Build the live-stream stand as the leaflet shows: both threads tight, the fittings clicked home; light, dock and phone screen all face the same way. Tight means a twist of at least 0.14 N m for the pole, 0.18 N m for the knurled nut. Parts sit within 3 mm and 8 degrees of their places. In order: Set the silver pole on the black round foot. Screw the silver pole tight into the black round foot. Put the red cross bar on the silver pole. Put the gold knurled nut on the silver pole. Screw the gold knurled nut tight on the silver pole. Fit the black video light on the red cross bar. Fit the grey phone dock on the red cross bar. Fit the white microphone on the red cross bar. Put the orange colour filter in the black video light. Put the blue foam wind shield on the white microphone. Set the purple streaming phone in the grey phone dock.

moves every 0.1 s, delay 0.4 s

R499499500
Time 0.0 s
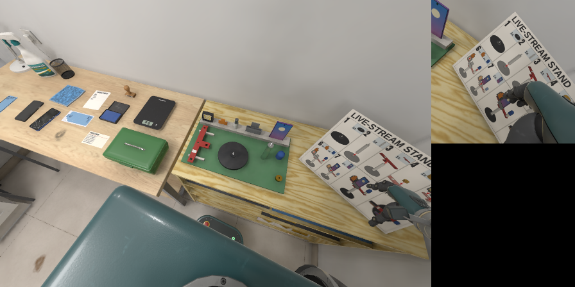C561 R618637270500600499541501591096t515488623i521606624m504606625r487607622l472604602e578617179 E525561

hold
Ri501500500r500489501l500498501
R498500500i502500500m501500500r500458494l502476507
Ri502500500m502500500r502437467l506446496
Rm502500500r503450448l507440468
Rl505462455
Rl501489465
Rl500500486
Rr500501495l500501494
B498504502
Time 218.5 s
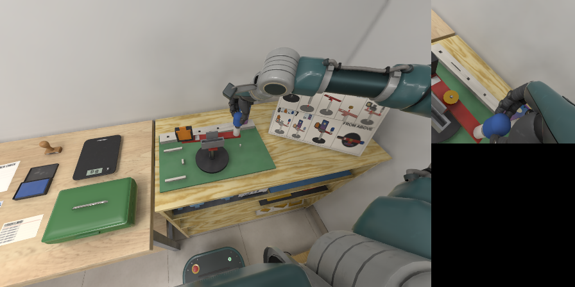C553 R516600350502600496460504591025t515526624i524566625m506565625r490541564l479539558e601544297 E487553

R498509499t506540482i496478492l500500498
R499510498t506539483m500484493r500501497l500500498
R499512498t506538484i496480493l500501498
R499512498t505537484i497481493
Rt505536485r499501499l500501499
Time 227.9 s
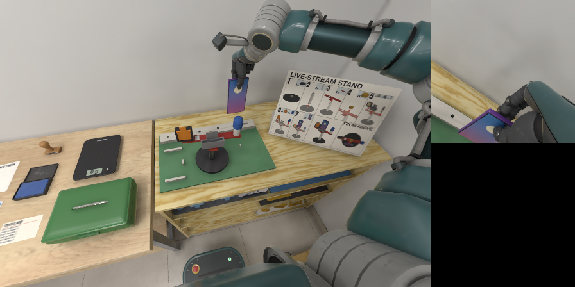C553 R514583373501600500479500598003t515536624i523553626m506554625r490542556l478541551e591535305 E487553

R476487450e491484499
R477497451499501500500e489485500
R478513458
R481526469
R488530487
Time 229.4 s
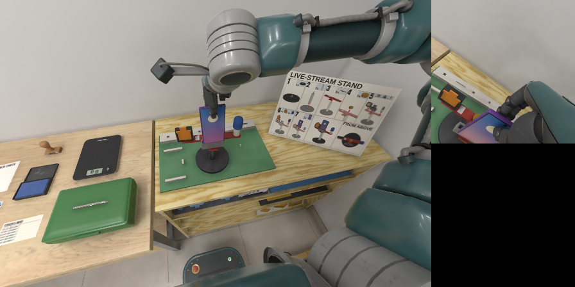C553 R494580334501600499481501598003t515536624i523553626m506554625r490543556l478541551e582524307 E487553

R498507500
R499505498
hold
hold
hold
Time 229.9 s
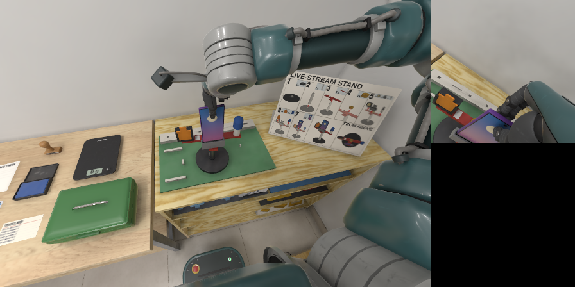C553 R494582336500600504483496599003t515536624i523553626m506554625r490543556l478541551e581524308 E487553

R500507500499500500500e502502500
R500514501e502506502
R499514500e502507503
R499509499500499500500i498489495m499489494l500501500e502505501
R499504498
R499501498500500500500
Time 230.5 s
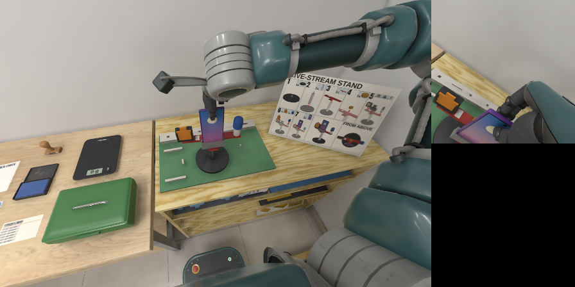C553 R494585336500600504483497599003t515536624i523553626m506554625r490543556l478541551e581525309 E487553

hold
hold
Rt501511496i499495498m500495497
R499500499t501500500i500500501m500499500
Rt500499500i500501500m500501500
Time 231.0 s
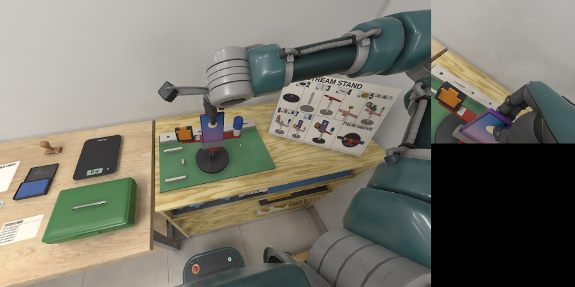C553 R494589336500600503483497598002t515536624i524553625m505554625r490543556l478542551e580527310 E487553

R499499499t500499500i500501499m500501500
R499498498t500499500i500502499m500502500
R499496498t500498500i500503500m500503500
R499487498t500491500i500511500m500510500r500498503l501498503
R500477498t500486500i500515500m500515500r500499503l500499503
R501471493t501483500i500518500m501518500r500498506l500499503
R502471485t501483500i500518500m501518500l501497504
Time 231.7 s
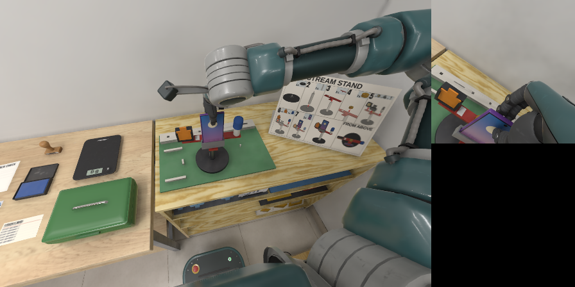C553 R494589336500600503483497598007t514534624i524555625m505556625r490543556l478542551e580527310 E487553

R504478472t500483500i500518500m501517500l501498505e507487487
R507486460m500512500r500500502
R509490455t500494500m500507500r500500502l500501503
R509491457r500500502
R506492465r500500502
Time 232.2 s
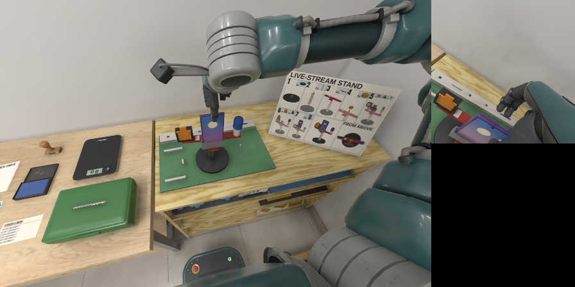C553 R495577334500600503483497598047t515515624i524577625m506577626r490541562l478540555e582523306 E487553

R503494477
R500497489
hold
hold
Rr500499501
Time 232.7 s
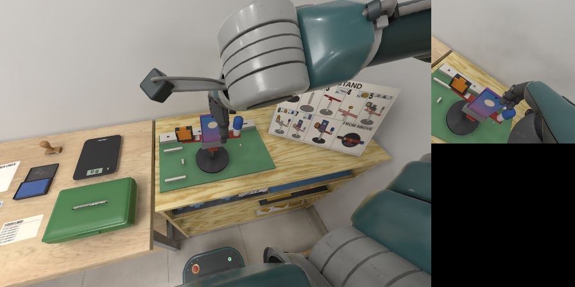C553 R499571314500600504483496598070t515504624i524589625m506589626r490541565l478539560e585517300 E487553

hold
hold
hold
hold
hold
